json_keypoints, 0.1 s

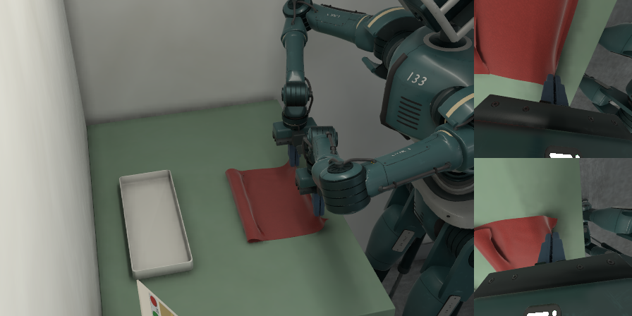R 303 -225 44, 0 0 -100, -100 0 0, 2. L 303 -8 42, 0 -1 -100, -100 0 0, 2. Base. Camera 743 1243 1099, -16 -81 -56, -98 21 -3
{"right": {"points": [304.0, -224.4, 164.1, 314.4, -224.9, 44.1, 292.5, -225.0, 44.2]}, "left": {"points": [303.4, -6.9, 162.4, 291.9, -7.6, 42.5, 313.9, -7.6, 42.4]}, "base": [0.0, 0.0, 0.000]}

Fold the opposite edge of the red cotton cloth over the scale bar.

{"right": {"points": [326.4, -224.3, 212.1, 337.1, -225.2, 92.0, 314.3, -225.3, 92.2]}, "left": {"points": [325.5, -6.2, 210.4, 314.1, -6.9, 90.5, 335.9, -6.9, 90.4]}, "base": [-0.1, -0.1, 0.000]}
